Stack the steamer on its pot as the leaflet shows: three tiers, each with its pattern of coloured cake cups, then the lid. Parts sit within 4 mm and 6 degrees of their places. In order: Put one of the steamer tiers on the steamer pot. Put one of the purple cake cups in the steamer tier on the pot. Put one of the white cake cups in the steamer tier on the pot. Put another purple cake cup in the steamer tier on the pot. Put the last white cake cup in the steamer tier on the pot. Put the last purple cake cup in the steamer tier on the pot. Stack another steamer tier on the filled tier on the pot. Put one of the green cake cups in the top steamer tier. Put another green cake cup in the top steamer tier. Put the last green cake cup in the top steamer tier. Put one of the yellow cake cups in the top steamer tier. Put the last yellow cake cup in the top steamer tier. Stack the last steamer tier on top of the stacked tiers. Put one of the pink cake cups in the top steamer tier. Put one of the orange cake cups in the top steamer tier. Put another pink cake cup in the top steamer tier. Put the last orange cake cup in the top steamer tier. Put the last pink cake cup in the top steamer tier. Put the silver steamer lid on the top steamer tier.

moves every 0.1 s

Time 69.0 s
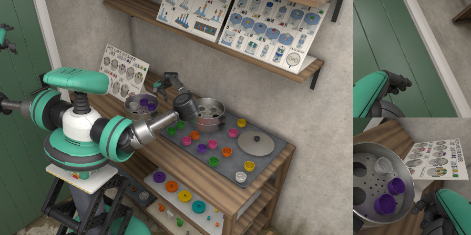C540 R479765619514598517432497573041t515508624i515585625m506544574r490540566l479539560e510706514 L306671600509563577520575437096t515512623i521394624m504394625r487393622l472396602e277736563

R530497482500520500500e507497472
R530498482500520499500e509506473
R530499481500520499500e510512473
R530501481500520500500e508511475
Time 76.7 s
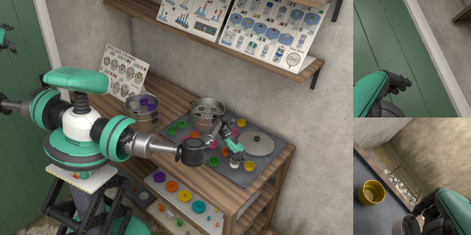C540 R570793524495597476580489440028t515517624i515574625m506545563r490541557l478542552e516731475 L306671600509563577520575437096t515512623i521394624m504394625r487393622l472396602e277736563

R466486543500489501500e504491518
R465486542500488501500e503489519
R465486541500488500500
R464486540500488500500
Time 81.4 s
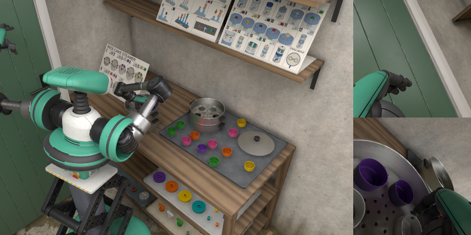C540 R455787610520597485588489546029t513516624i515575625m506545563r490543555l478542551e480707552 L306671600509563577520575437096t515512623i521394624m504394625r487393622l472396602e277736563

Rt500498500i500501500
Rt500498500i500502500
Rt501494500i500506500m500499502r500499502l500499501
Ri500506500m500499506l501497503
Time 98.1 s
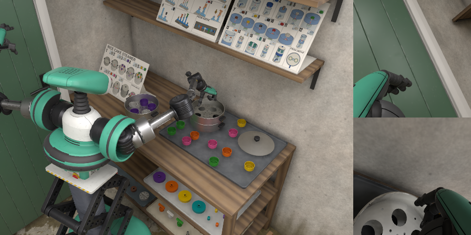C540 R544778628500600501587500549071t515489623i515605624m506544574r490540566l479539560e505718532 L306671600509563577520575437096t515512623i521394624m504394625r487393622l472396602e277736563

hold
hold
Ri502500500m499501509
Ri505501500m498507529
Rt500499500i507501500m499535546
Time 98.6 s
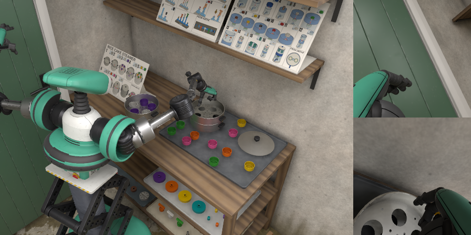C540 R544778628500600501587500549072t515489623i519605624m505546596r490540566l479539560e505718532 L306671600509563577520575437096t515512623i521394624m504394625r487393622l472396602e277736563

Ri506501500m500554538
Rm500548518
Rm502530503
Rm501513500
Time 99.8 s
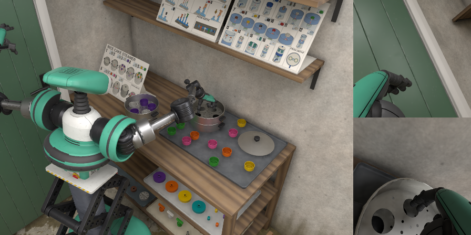C540 R542792627500600500587500549086t515496624i524598625m506598625r490540566l479539560e506723532 L306671600509563577520575437096t515512623i521394624m504394625r487393622l472396602e277736563

R499519499
R499513500
R500511500
R500508500
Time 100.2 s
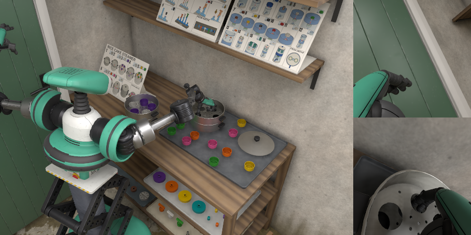C540 R542798627500600500587500549086t515496624i524598625m506598625r490540566l479539560e506725533 L306671600509563577520575437096t515512623i521394624m504394625r487393622l472396602e277736564

hold
hold
Rt500503500i500497500m500498500
Rt500506500i500494500m500495500
hold
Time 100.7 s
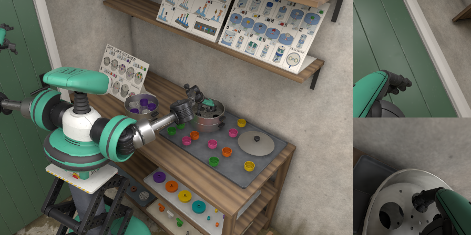C540 R542798627500600500587500549078t515501624i523593625m506594625r490540566l479539560e506726533 L306671600509563577520575437096t515512623i521394624m504394625r487393622l472396602e277736564

Rt500505500i500494500m500495500
Rt500505500i500494500m500495500
Rt500506500i500494500m500495500
Rt500505500i500494500m500495500
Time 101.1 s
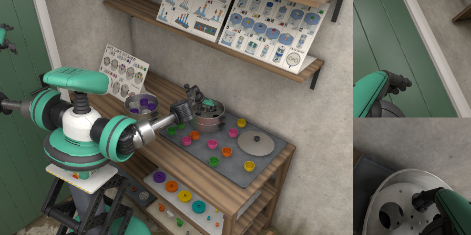C540 R542798627500600500587500549065t515507624i523586625m506588625r490540566l479539560e506726533 L306671600509563577520575437096t515512623i521394624m504394625r487393622l472396602e277736564

Rt500505500i500494500m500495500
Rt499500500i501500500m500495500
Ri500501500m500495500
Rm500495500
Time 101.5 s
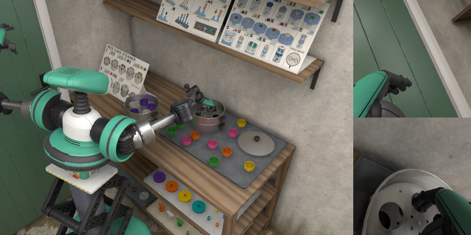C540 R542798627500600500587500549062t515507624i524586625m506582626r490540566l479539560e506726533 L306671600509563577520575437096t515512623i521394624m504394625r487393622l472396602e277736564

Rt500501500i500499500m501500500
Rt501513500i500493500m500496499r500500499l500500499
Rt502525497i499487499m500490497r500500497l500500497
Rt502533494i499484499m499485496l501500497
Ri499484499r500500497
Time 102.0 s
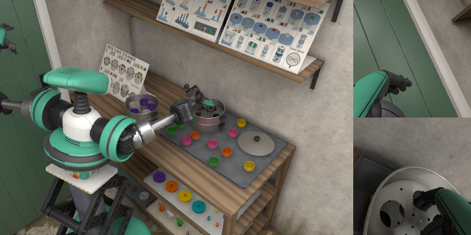C540 R542799627500600500587501549051t516514624i523583625m507578624r490540563l479539557e506726533 L306671600509563577520575437096t515512623i521394624m504394625r487393622l472396602e277736564

Rt502531493i499480498m499486497r500500497l501501498
Rl501500498
Rm499487498r500500497l500500498
Rt501526494l500500498
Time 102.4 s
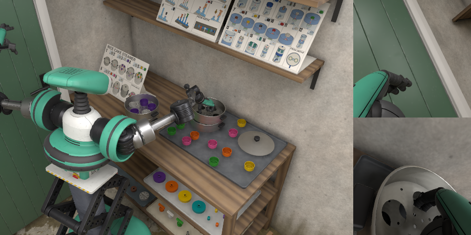C540 R542798627500600500587500549044t516518623i523580625m507575624r490540560l479539555e506726533 L306671600509563577520575437096t515512623i521394624m504394625r487393622l472396602e277736564

Rr500501497l500500498
hold
Rl500501498
R500499499
Rr499501499
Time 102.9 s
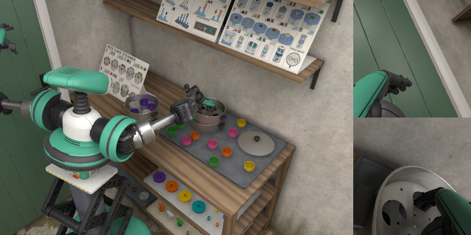C540 R542798627500600500587500549044t515518623i523580625m507575624r490541557l479541552e506726533 L306671600509563577520575437096t515512623i521394624m504394625r487393622l472396602e277736564

hold
Rr500501499l500501499
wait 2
R499488500i500483498r499501499
R499477499500499500500
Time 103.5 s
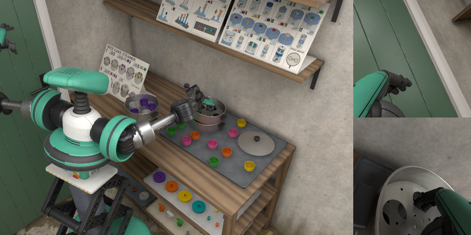C540 R542796627500600500587500549044t515518623i523580625m507575624r490542556l478542551e506725533 L306671600509563577520575437096t515512623i521394624m504394625r487393622l472396602e277736564

R494473498500493500500
R489478496500487500500
R485482495500483500500e508487483
R483485495500481500500
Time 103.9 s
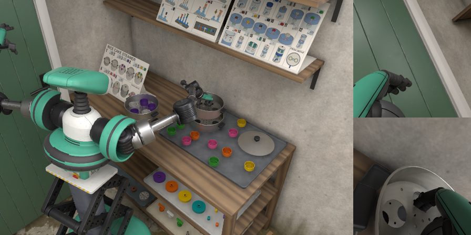C540 R537787625501600500576499565044t515518623i523580625m507575624r490543555l478542551e509720527 L306670600509563577520575437096t515512623i521394624m504394625r487393622l472396602e277736564

R482487495500481500500
R482488495500481500500
R482487495500480500500
R481487495500480500500
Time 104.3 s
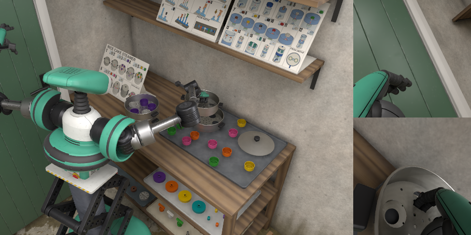C540 R530782623501600501554499584044t515518623i523580625m507575624r490542555l478542551e512718519 L306671600509563577520575437096t515512623i521394624m504394625r487393622l472396602e277736563

R481488495500481500500
R481488495500481500500
R481488495500481500500e504499489
R481488496501480501500e503498490
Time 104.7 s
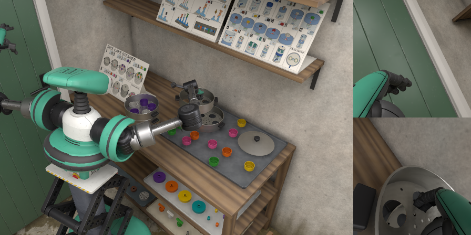C540 R522777621502600502529498596044t515518623i523580625m507575624r490542555l478542551e514718513 L306671600509563577520575437096t515512623i521394624m504394625r487393622l472396602e277736564

R481489496501480501500
R481488496500481500500
R481489496500481500500
R480489497500481500500
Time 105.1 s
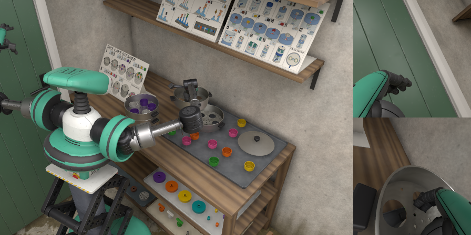C540 R513773620502600503501497600044t515518623i523580625m507575624r490542555l478542551e515718510 L306670600509563577520575437096t515512623i521394624m504394625r487393622l472396602e277736564

R480490497501481501500
R480490497501480501500
R481490497501480500500
R480490497500481500500
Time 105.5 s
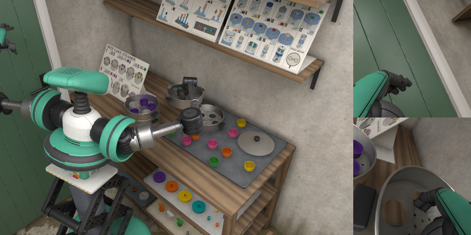C540 R505769619501600505473496596044t515518623i523580625m507575624r490542555l478542551e515721510 L306671600509563577520575437096t515512623i521394624m504394625r487393622l472396602e277736564

R480490498500481501500t503526495r500501500
R479491499500481501500e498501508
R479492500501481500500e497499510
R479492500501480500500
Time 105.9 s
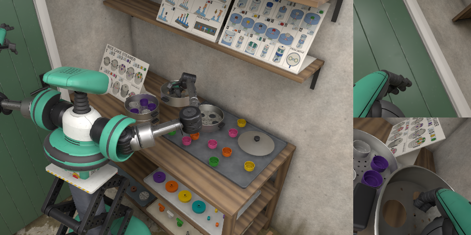C540 R496766619500600505447495585045t515518623i523580625m507575624r490543556l478542551e515721512 L306670600509563577520575437096t515512623i521394624m504394625r487393622l472396602e277736563

R479493500501480501500
R479494500500481501500
R479494501500481501500
R478495502501481501500
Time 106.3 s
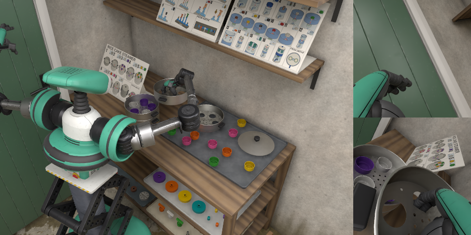C540 R487764619497600505425494566045t515518623i523580625m507575624r490543556l478542551e513723518 L306671600509563577520575437096t515512623i521394624m504394625r487393622l472396602e277736563

R478497503501481500500
R479498503501481500500
R478499503500481501500e490501522
R479500504500481501500e489502521
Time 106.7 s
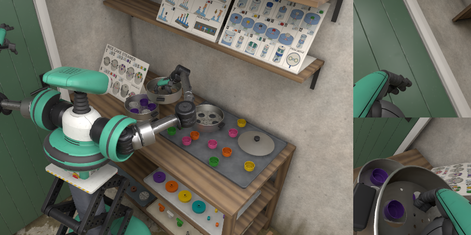C540 R478764620495600505410493543045t515518623i523580625m507575624r490543556l478542551e510724526 L306671600509563577520575437096t515512623i521394624m504394625r487393622l472396602e277736563

R479502505501481501500e488503522
R479503505501481501500e486503523
R479505504500481501500e484504523
R479506503500481500500e483505524
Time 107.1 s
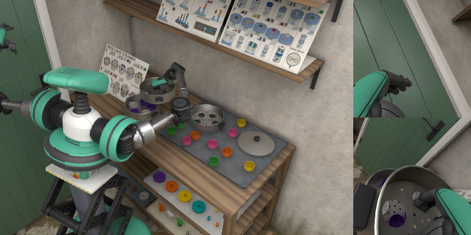C540 R469766622493600504402492516045t515518623i523580625m507575624r490543556l478542551e504726536 L306670600509563577520575437096t515512623i521394624m504394625r487393622l472396602e277736564

R479506503501481501500e482505524
R480507503501481501500e481505522
R480508502500481501500e479504522
R480508501500481500500
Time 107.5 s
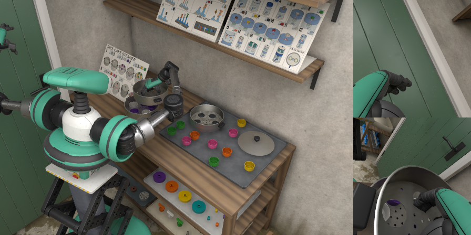C540 R461769623491600503401491488045t515518623i523580625m507575624r490543556l478542551e496728545 L306671600509563577520575437096t515512623i521394624m504394625r487393622l472396602e277736563

R480507500500481500500
R480507498500481501500
R479507497500481501500
R481506497500482501500
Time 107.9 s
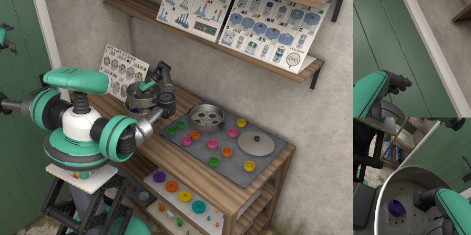C540 R452773623490599500408491461045t515518623i523580625m507575624r490543556l478542551e487730553 L306671600509563577520575437096t515512623i521394624m504394625r487393622l472396602e277736564

R488503498500488501500
hold
hold
Ri501483498m498489498
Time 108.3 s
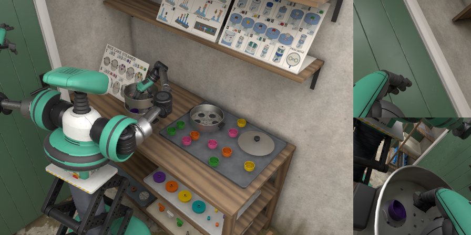C540 R450774622489599499412490454045t515518623i523580625m507575624r490543556l478542551e483731556 L306671600509563577520575437096t515512623i521394624m504394625r487393622l472396602e277736564

hold
hold
R498500493502500500500
R497501488503500500500
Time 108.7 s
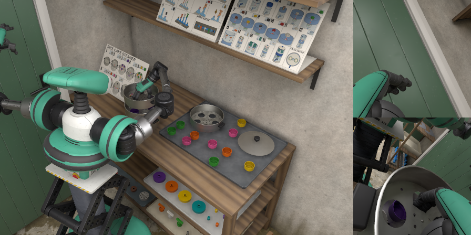C540 R449774621489599501411491454045t515518623i524580625m506575625r490543556l478542551e485731554 L306671600509563577520575437096t515512623i521394624m504394625r487393622l472396602e277736564

R499503490
R500506496e505500496
R500509499
R499509500
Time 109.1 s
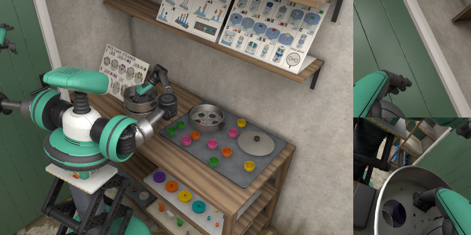C540 R449777619489599502411491454045t515518623i524580625m506575625r490543556l478542551e489732552 L306671600509563577520575437096t515512623i521394624m504394625r487393622l472396602e277736563

R499508500
R500506500501499500500
R500504499
R500503499
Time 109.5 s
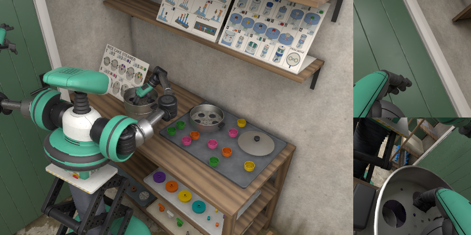C540 R449780619489599502412491454045t515518623i524580625m506575625r490543556l478542551e489733552 L306671600509563577520575437096t515512623i521394624m504394625r487393622l472396602e277736563

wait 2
R500499500
hold
Rt501520496i500487498m499492498
Rt500507500i500496500m499497500
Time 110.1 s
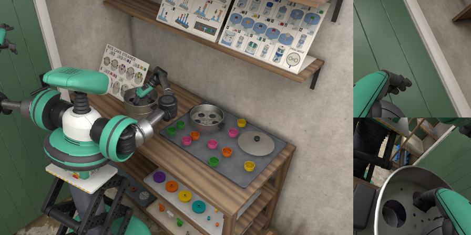C540 R449780619489599502412491454045t515518623i524580625m506575625r490543556l478542551e489734552 L306671600509563577520575437096t515512623i521394624m504394625r487393622l472396602e277736563

Rt500499500i500501500m500501500
Rt500499500i500501500m500501500
Rt501500500i500501500m500501500
Rt500499500i500502500m500502500
Rt500496500i500505500m499507500r500499501l500499501
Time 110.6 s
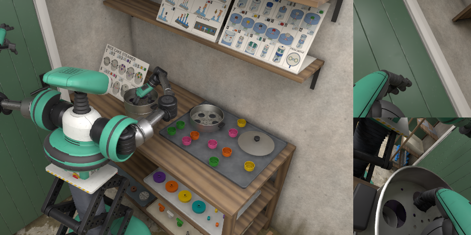C540 R449780619489599502412492454052t515513624i523583625m507578625r490543556l478542551e489734552 L306671600509563577520575437096t515512623i521394624m504394625r487393622l472396602e277736563

Rt500489501i501512501m499516500r500499502
Rt500481500i500514500m499522499r500498506l500499504
Rt500486500i500510500m500515499r500499504
Rt500494500i500503500m500505500r500499506l501499506
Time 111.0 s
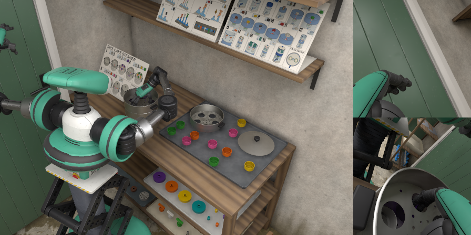C540 R449780619489599502412492454087t515496624i524598625m506599625r490541561l478540554e489734552 L306671600509563577520575437096t515512623i521394624m504394625r487393622l472396602e277736563

Ri500499500m500498500r500499505l501500503
Rl500500502
Rt500501500m500499500r500500502l500500502
hold
R500500500
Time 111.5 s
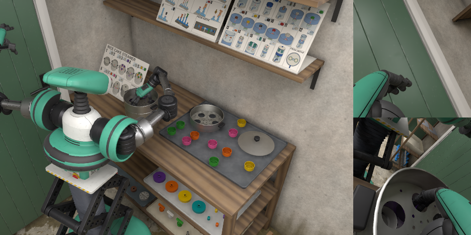C540 R449780619489599502412491454086t515497624i524597625m506597625r490540566l478540559e489734552 L306671600509563577520575437096t515512623i521394624m504394625r487393622l472396602e277736563

Rl501499501
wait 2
R499498500
R499495499
R499487499
R500480500
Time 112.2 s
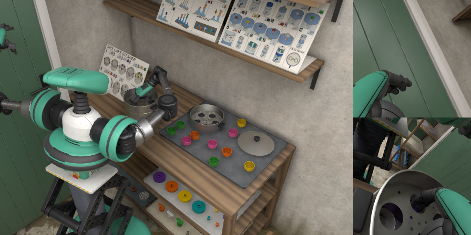C540 R449778619489599502412492454086t515497624i524597625m506597625r490540566l479539560e489733552 L306671600509563577520575437096t515512623i521394624m504394625r487393622l472396602e277736563

R500472500
R500466501e497483501
R500466500e497482501
R500471500e496486502
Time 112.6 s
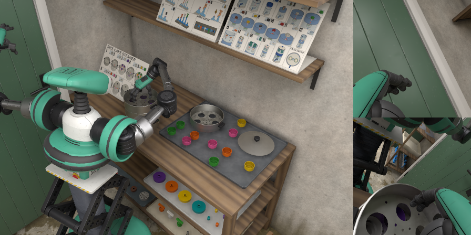C540 R449765619489599503412492454086t515497624i524597625m506597625r490540566l479539560e488727552 L306671600509563577520575437096t515512623i521394624m504394625r487393622l472396602e277736564

R500483500e497492501
hold
hold
R501500500
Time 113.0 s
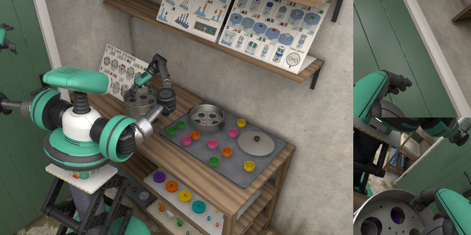C540 R449761619489599502412491454086t515497624i524597625m506597625r490540566l479539560e487725552 L306671600509563577520575437096t515512623i521394624m504394625r487393622l472396602e277736563

hold
Rt500499500i499502500m500494500
Rt500496500i496504500m499473493
Rt500493499i494507499m499452472
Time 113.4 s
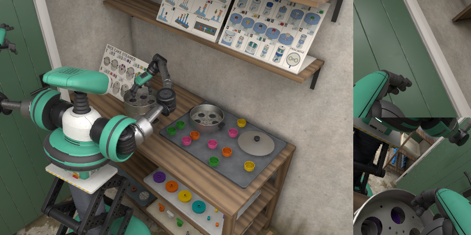C540 R449761619489599502412491454080t515494624i521601625m505577621r490540566l479539560e487725552 L306671600509563577520575437096t515512623i521394624m504394625r487393622l472396602e277736563

Rt500493499i493506499m500457455
hold
hold
Rm501498493
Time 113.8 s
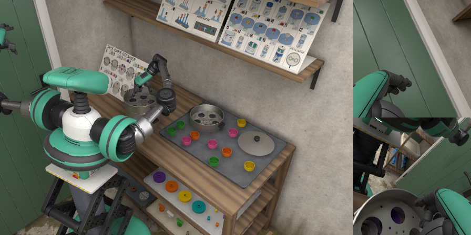C540 R449761619489599502412491454071t515488623i515604624m506544579r490540566l479539560e487725552 L306671600509563577520575437096t515512623i521394624m504394625r487393622l472396602e277736563

Rm501500495
hold
hold
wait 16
R512491495t500507501i500497501
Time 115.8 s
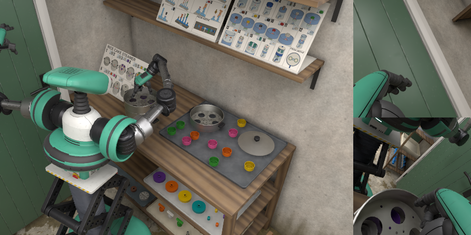C540 R449761619489599502412491454071t515488623i515604624m506544574r490540566l479539560e487725552 L306671600509563577520575437096t515512623i521394624m504394625r487393622l472396602e277736563

R526483490t500512501i500492501
R538482485t500515501i500488501
R544488481t500512500i500489500e521495481
R547497479t500505500i500491500e523499478
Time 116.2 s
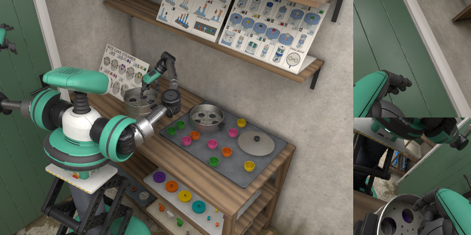C540 R463755613489599503412492454049t515504624i515591626m506544574r490540566l479539560e494723546 L306671600509563577520575437096t515512623i521394624m504394625r487393622l472396602e277736563

R547506478499501500500t500505500i500497500e523503477
R545515477500503500500t500502500i500501500e525507473
R542521477502506500500t500508500i500496500m500500499r500500499l500500499e527511467
R538529477504510499500t500501500i500499500m499500500r500500501l500501500e528513461
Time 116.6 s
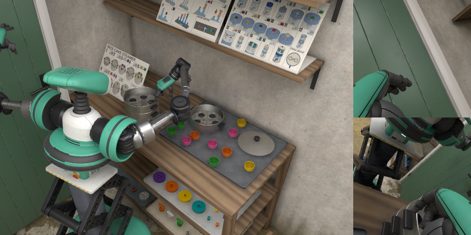C540 R482760604489599505410492458042t515509624i515587626m506544574r490540566l479539560e505725534 L306671600509563577520575437096t515512623i521394624m504394625r487393622l472396602e277736564

R533535479505514499500t500505500i500496500r500500499e526515458
R525541482506515499500t500498500i500500499r500500501e522516458
R517547486506516499500e517518461
R507550491506516498500t500497500i500501500m501500500l500499500e512518466
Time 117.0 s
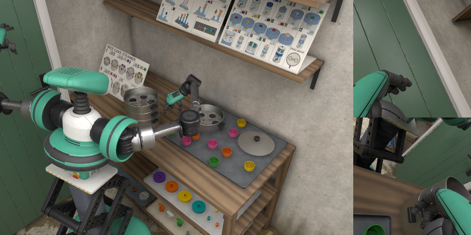C540 R493777597493599515403496477039t515510624i515585625m505544574r490540566l479540560e514732517 L306670600509563577520575437096t515512623i521394624m504394625r487393622l472396602e277736564

R499550495506515497500e508516472
R492545499505511498500e504515483
R490537502503507499500r500500499e501513493
R493522503e500507498
